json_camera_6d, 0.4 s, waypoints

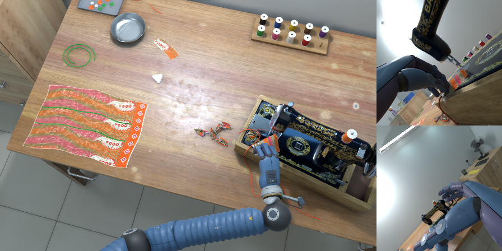R 290 447 725, -38 -84 38, 93 -36 11, 116, tips 15 -27 139, 23 111 142, 6 111 142, -11 111 137. L 249 88 1278, -12 -43 89, 2 90 44, 0, tips 15 -40 143, 23 -46 142, 6 -44 143, -10 -42 138. Camera 1337, -2 -34 -94
{"right": {"position": [0.290, 0.447, 0.725], "rotation": [-0.046, -0.396, -0.917, 0.926, -0.362, 0.109], "gripper": 0.116, "thumb": [0.015, -0.027, 0.139], "index": [0.023, 0.111, 0.142], "middle": [0.006, 0.111, 0.142], "ring": [-0.011, 0.111, 0.137]}, "left": {"position": [0.249, 0.088, 1.278], "rotation": [0.993, -0.070, 0.098, 0.020, 0.900, 0.435], "gripper": 0.000, "thumb": [0.015, -0.040, 0.143], "index": [0.023, -0.046, 0.142], "middle": [0.006, -0.044, 0.143], "ring": [-0.010, -0.042, 0.138]}}

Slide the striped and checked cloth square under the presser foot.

{"right": {"position": [0.290, 0.447, 0.725], "rotation": [-0.049, -0.395, -0.917, 0.926, -0.362, 0.107], "gripper": 0.116, "thumb": [0.015, -0.027, 0.139], "index": [0.023, 0.111, 0.142], "middle": [0.006, 0.111, 0.142], "ring": [-0.011, 0.111, 0.137]}, "left": {"position": [0.255, 0.081, 1.280], "rotation": [0.992, -0.066, 0.103, 0.014, 0.899, 0.438], "gripper": 0.000, "thumb": [0.016, -0.050, 0.142], "index": [0.021, -0.040, 0.140], "middle": [0.006, -0.041, 0.141], "ring": [-0.010, -0.042, 0.138]}}
